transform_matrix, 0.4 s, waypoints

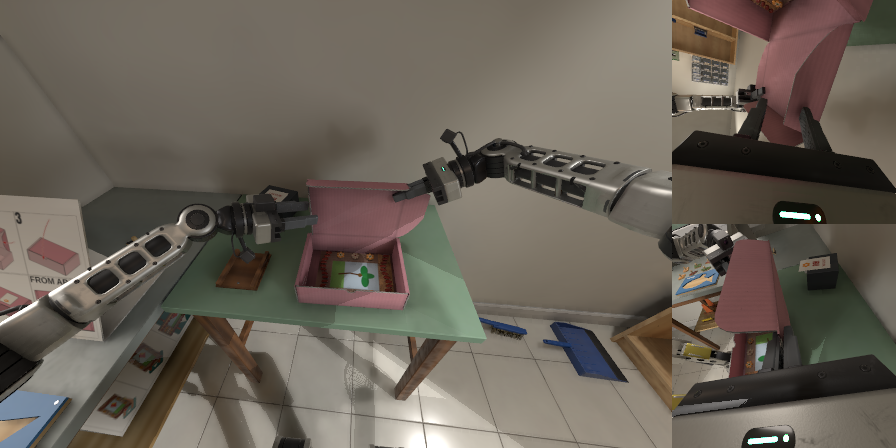R 576 -110 207, 1 88 -47, 100 -2 -2, 3. L 513 97 194, 48 -85 -21, 87 50 -1, 46. Base. Head 4 41. Camera 124 6 505, 75 5 -66, 7 -100 0
right matrix: 0.027 1.000 0.010 0.576 0.470 -0.021 0.883 -0.110 0.882 -0.019 -0.470 0.207; gripper: 0.003
left matrix: -0.115 0.869 0.482 0.513 0.180 0.495 -0.850 0.097 -0.977 -0.011 -0.214 0.194; gripper: 0.046
base: 0.000 0.000 0.000
head: 0.069 0.719

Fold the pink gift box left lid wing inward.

right matrix: 0.029 0.999 0.015 0.577 0.469 -0.026 0.883 -0.109 0.883 -0.018 -0.469 0.207; gripper: 0.000
left matrix: -0.089 0.952 0.292 0.530 0.234 0.305 -0.923 0.154 -0.968 -0.014 -0.250 0.193
